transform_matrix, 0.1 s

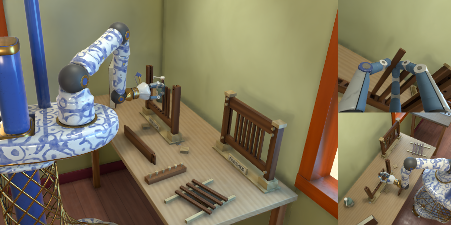R 523 339 939, 97 23 0, 23 -97 4, 10, tips 0 -17 147, 7 8 144, -7 8 144. Base. Camera -12 -1296 1635, 30 85 -44, 95 -32 4
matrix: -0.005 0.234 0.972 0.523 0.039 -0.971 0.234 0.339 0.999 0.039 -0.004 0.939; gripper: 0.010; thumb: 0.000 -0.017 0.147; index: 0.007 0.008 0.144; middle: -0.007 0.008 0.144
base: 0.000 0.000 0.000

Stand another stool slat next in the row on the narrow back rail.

matrix: -0.001 0.247 0.969 0.523 0.044 -0.968 0.247 0.338 0.999 0.042 -0.010 0.938; gripper: 0.000; thumb: 0.000 -0.006 0.142; index: 0.003 0.002 0.141; middle: -0.004 0.002 0.141
